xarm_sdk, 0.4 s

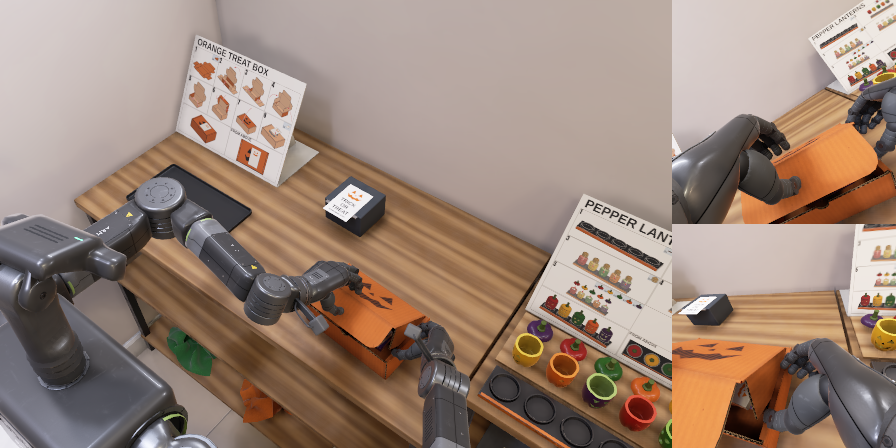R 530 -275 882, 5 68 -73, 99 -12 -5, 60, tips 16 9 124, 21 84 125, 4 84 126, -13 84 122, -27 87 109. L 491 -142 966, 36 -16 -92, -93 6 -37, 39, tips 16 -20 125, 21 -74 125, 4 -74 125, -12 -74 121, -28 -76 109. Base. Camera -78 -559 1958, 53 42 -74, 61 -79 -1
right.set_servo_cartesian([530.4, -275.1, 881.9, -176.5, -42.9, 80.7])
right.set_gripper_position(529)
right.move_thumb(15.8, 9.3, 124.3)
right.move_index(20.7, 84.3, 125.4)
right.move_middle(3.8, 83.9, 125.5)
right.move_ring(-12.6, 84.1, 121.6)
right.move_little(-27.1, 86.6, 109.2)
left.set_servo_cartesian([491.4, -142.0, 966.0, -157.9, -7.5, -97.0])
left.set_gripper_position(342)
left.move_thumb(15.9, -20.1, 124.8)
left.move_index(21.2, -73.6, 125.0)
left.move_middle(4.5, -73.9, 124.9)
left.move_ring(-12.2, -74.2, 121.3)
left.move_little(-27.5, -76.3, 109.4)
base.move(0.0, 0.0, 0.0)

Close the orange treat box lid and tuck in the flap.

right.set_servo_cartesian([527.7, -274.9, 864.5, -176.2, -41.9, 80.4])
right.set_gripper_position(397)
right.move_thumb(3.8, 15.3, 123.3)
right.move_index(19.7, 84.3, 125.4)
right.move_middle(3.8, 84.1, 125.5)
right.move_ring(-12.6, 84.3, 121.7)
left.set_servo_cartesian([494.5, -142.9, 953.8, -141.6, -6.2, -99.0])
left.set_gripper_position(348)
left.move_thumb(15.4, -19.2, 124.9)
left.move_index(21.1, -73.7, 125.1)
left.move_middle(4.5, -74.0, 125.0)
left.move_ring(-12.2, -74.1, 121.3)
left.move_little(-27.6, -76.1, 109.4)
